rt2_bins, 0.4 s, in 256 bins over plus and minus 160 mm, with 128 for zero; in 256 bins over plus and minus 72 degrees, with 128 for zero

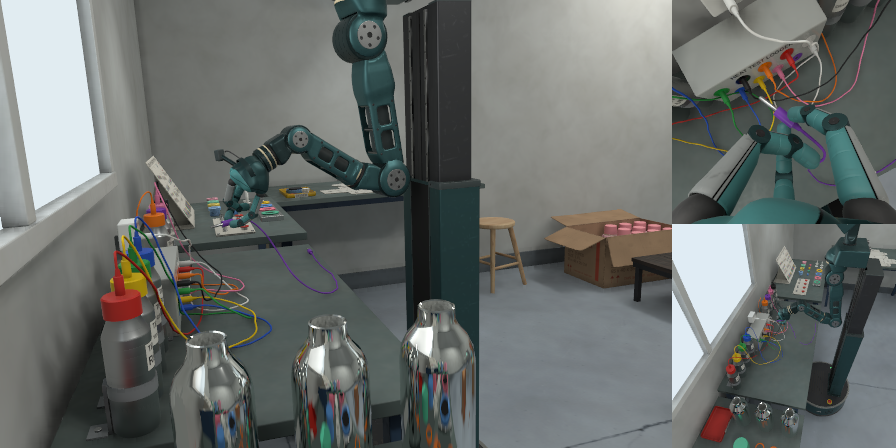R 419 4 218, 47 -24 -85, -80 -52 -30, 21, tips 0 30 107, 12 7 152, -12 7 152. Base. Camera 497 1277 447, -25 -95 -20, -96 26 -5

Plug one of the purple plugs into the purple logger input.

0 159 72 73 152 127 98 244 128 128 128 128 128 128 128 128 128 128 128 128
